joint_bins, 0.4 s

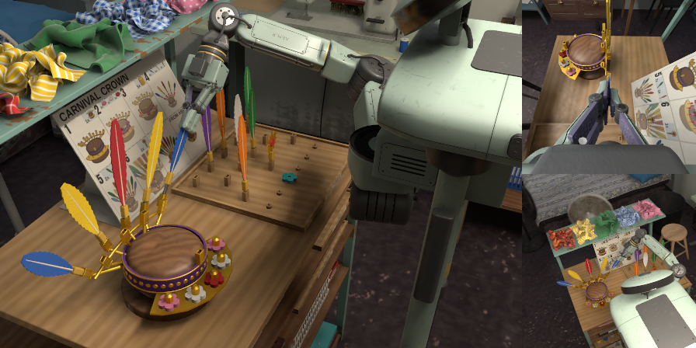R joints 76 97 -71 94 -40 88 117, 681 -74 243, 1 71 -71, 100 -1 1, 1. Torso joints 606. Base. Camera 54 896 874, 35 -76 -56, -91 -42 1

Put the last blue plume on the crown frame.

128 126 126 132 126 124 129 0 128 128 128 128
